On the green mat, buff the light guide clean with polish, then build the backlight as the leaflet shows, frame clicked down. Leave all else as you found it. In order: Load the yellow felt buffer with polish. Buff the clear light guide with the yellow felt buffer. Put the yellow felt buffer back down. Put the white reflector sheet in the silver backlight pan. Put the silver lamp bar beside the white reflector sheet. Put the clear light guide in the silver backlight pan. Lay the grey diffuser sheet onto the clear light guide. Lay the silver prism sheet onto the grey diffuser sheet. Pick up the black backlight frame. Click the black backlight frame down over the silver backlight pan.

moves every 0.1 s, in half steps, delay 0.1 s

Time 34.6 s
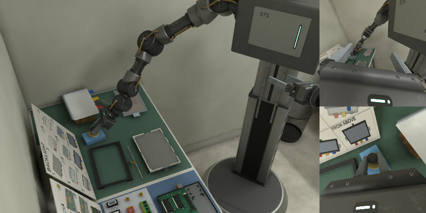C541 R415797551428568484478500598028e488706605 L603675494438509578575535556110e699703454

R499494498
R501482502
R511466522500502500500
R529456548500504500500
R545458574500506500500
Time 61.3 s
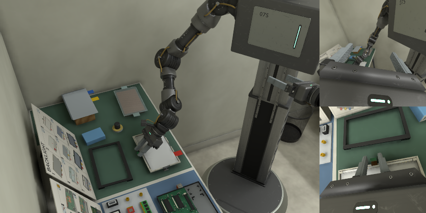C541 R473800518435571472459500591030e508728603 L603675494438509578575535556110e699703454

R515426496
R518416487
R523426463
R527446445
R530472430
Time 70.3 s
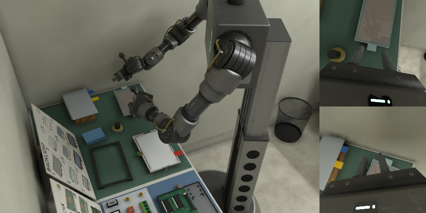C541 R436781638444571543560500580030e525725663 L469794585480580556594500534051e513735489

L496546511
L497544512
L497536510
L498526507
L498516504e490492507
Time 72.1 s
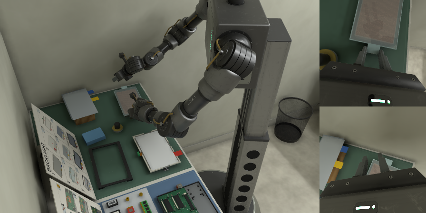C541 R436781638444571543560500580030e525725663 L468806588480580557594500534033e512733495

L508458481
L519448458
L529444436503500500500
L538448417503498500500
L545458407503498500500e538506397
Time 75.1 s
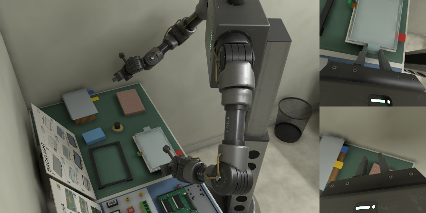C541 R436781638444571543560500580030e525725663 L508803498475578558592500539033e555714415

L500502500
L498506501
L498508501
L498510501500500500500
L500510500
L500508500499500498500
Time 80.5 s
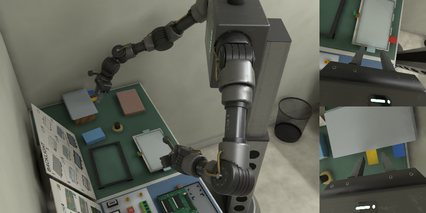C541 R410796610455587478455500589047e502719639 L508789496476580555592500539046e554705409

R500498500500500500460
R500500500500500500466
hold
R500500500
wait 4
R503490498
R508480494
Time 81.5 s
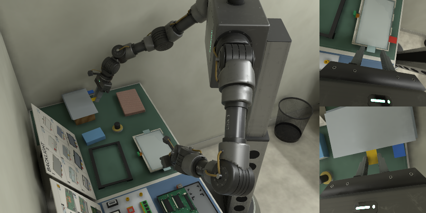C541 R410796610455587478455500589027e502719639 L508789496476580555592500539046e554705409

R528470481e534526515
R552466466500502500500
R573462453
R583462443
R591466437498500501500e564544499
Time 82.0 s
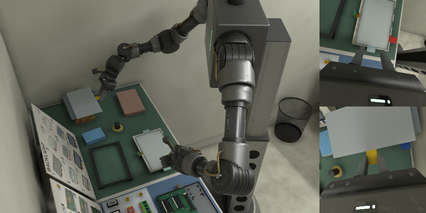C541 R420788603455587478456499590027e512726643 L508789496477580555592500539046e554705409

R592474436e564544489
R594484435e564540485
R593492433500502500500
R594498432
R597504433
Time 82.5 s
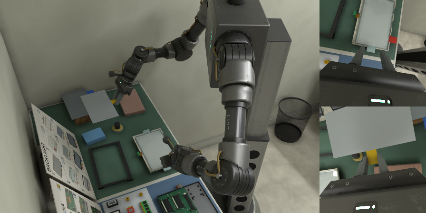C541 R443782587454586478456499590027e528737641 L508789496477580555592500539046e554705409

R594508435498502501500e556522498
R594510435e548514507
R592510436e526504518
R594512435498500501500e498494524
R591514435e470484523
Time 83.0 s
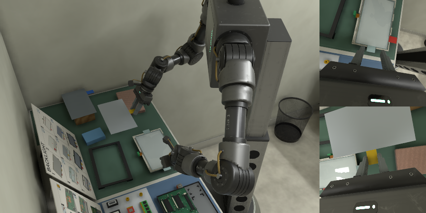C541 R468784569453586479458500591027e540741641 L508789496476580555592500539046e554705409

R591518435e443476510
R594524435500500500500e422470489
R595528437500502500500e416472461
R595534437e425478433
R593540441500500500500e446488418
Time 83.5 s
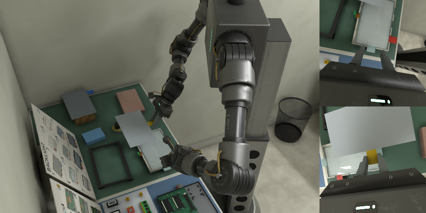C541 R491789552452585479459500591027e524734641 L508789496476580555592500539046e554705409

R585540447500500500500e473498413
R575538454
R559534461500500500500
R542530473
R524526485
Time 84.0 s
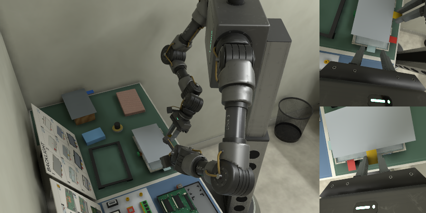C541 R511799539451585479460499592027e516733620 L508789496476580555592500539046e554705409

R511520494
R503512500
R501506502
hold
hold
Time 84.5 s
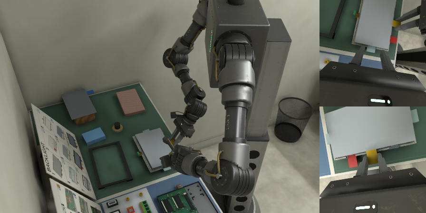C541 R514803536451585479460500591027e518735617 L508789496476580555592500539046e554705409

hold
R498502501
R498506501
R500508500
R500508500
R500506500
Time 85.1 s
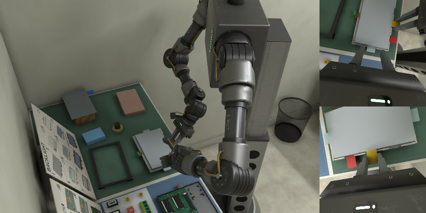C541 R514804537451585479460499591027e519735617 L508789496476580555592500539046e554705409

R500504503502500496500
R501502502502500493500
R502500499
R502500499500502497500
R500500500
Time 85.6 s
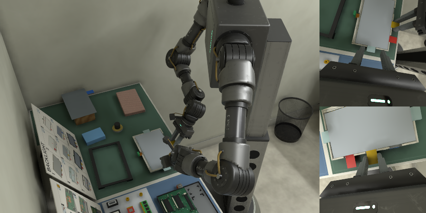C541 R514805537454586480459499591027e522737619 L508789496476580555592500539046e554705409

R498500501502500499513
hold
hold
hold
L500500500
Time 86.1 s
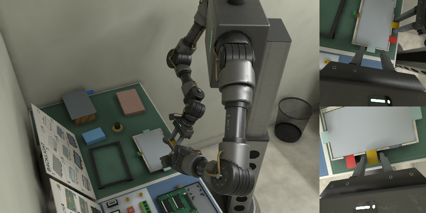C541 R514805537454587481460499592040e523737619 L508789496476580555592500539046e554705409

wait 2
R503492500
R503482500
R503466500
R504454502
R505442504
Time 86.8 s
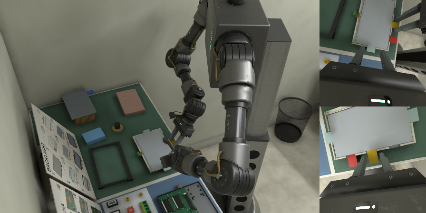C541 R515802537454587481460499592040e521736619 L508789496476580555592500539046e554705409

R505438504
R507450502
R504468502
R501486502
hold
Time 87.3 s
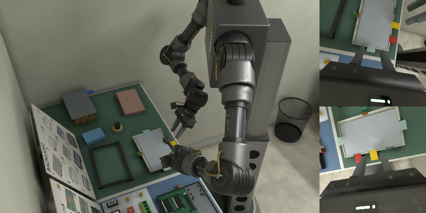C541 R516789537454587481460499592040e514732619 L508789496476580555592500539046e554705409

hold
R500500500
R494500499
R476500498500500503500
R449500498502498509500
R420498497504498512500
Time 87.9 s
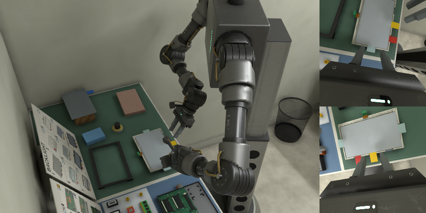C541 R513788537453586481460498592040e514732620 L508789496476580555592500539046e554705409

R394496502505498514500
R371496511508498517500
R351494524512498519500
R334490542513498518500
R322488563516500515500
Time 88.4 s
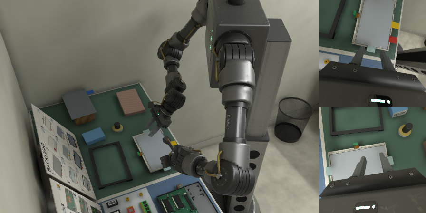C541 R481787541442580487459485590040e511730624 L508789496476580555592500539046e554705409

R315488583520500513500
R314486606520500510500e483482538
R327486626518500504500e485482541
R345486643517502500500e487480542
R365486653515502496500e487478542
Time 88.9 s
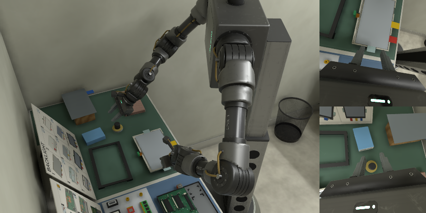C541 R435784567436577500461467586040e507726632 L508789496476580555592500539046e554705409

R386486658511502494500e488478544
R408488651507500492500e491478542
R428490644503500490500e491480539
R450492624500500490500e495484534
R465492611498502491500e497486530
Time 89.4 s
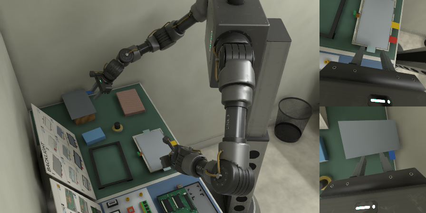C541 R410781606442581506459464584040e505720643 L508789496477580555592500539046e554705409

R477492590495500494500e499486526
R486494568496500495500e498488521
R492496546498500497500e500492513
R495498524
R499498508
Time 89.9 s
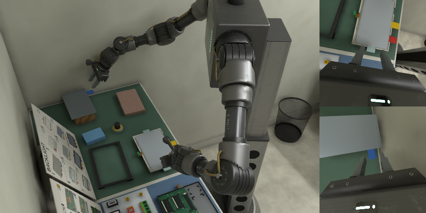C541 R405780625446584503457469585040e504717649 L508789496476580555592500539046e554705409

hold
hold
hold
R498508501500500500504
R497514502500500500506
R496514501
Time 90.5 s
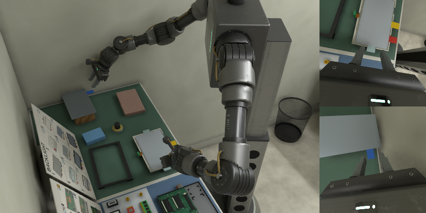C541 R405780625446584504457469585040e504717649 L508789496476580555592500539046e554705409

R497510500
R499506498
hold
hold
hold
hold
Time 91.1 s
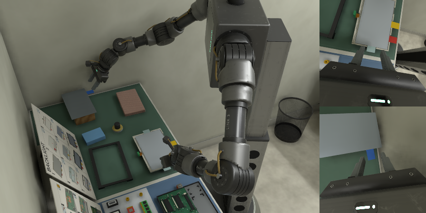C541 R404783625446584504457469585046e503717648 L508789496476580555592500539046e554705409

R498510501
R496522501
R492536499
R487546500e478490474
R488546501e476486471
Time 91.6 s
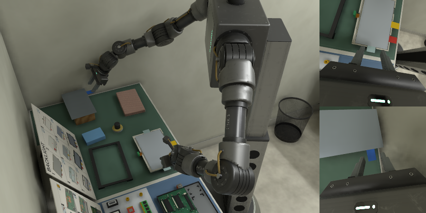C541 R403789625446584503457469585046e502717645 L508789496476580555592500539046e554705409

R490536500e477486472
R494526502
R497514502
R498506501
hold
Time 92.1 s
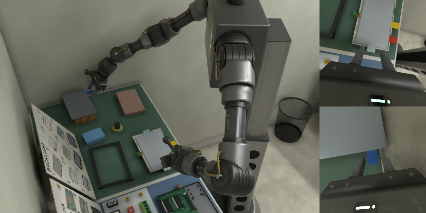C541 R401796626446584504457469585046e497714639 L508789496476580555592500539046e554705409

hold
R500500500499500498460
R500500500499500498460
R500498500498500501460
R502500499500500500473
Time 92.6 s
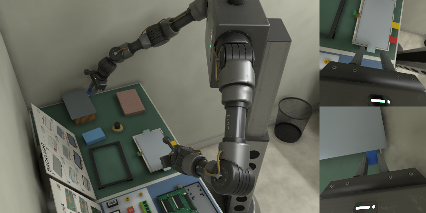C541 R401796625446584503457470585026e496713638 L508789496476580555592500539046e554705409

R501500502500500500500
R500500500
hold
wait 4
R503490498
R510480493
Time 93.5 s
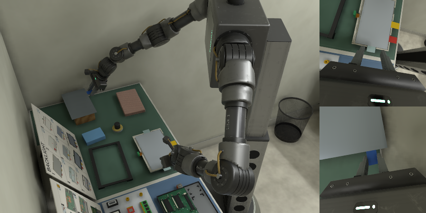C541 R401796625446584503457469585025e497714639 L508789496476580555592500539046e554705409

R530470480
R554466465
R573462453498502501500
R584460445
R592466439
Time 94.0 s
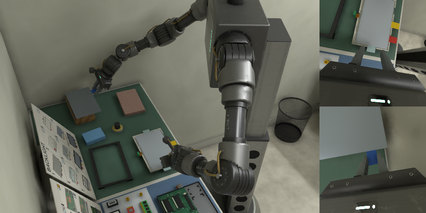C541 R411789619446584503458469585025e506719649 L508789496477580555592500539046e554705409

R592474436500502500500
R595484434
R595492434500502500500
R597500435e543530498
R598504434498502501500e538524497
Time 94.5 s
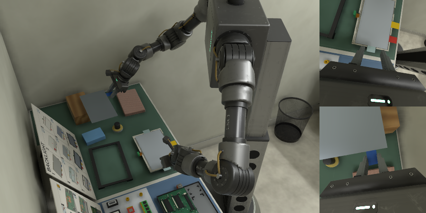C541 R435782602445583504459469586025e519727653 L508789496477580555592500539046e554705409

R594508435e523514500
R595510434e504502499
R594512435e488496497
R594512435498502501500e473490488
R594514435
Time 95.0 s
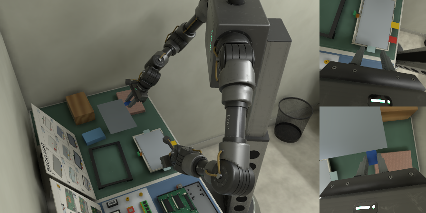C541 R460784585444583504460469587025e522729653 L508789496476580555592500539046e554705409

R594518435
R595522437500500500500
R595526437
R591532437500502500500
R589536439
